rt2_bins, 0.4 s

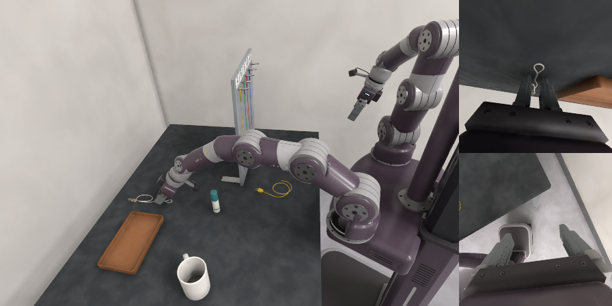R 242 -311 189, 32 5 -95, 14 -99 -1, 94. L 699 396 18, 53 32 -78, -52 86 0, 20. Base. Camera -45 766 789, 55 -58 -60, -77 -63 -9

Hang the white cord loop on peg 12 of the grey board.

0 128 128 128 128 128 128 0 128 128 128 128 128 128 238 128 128 128
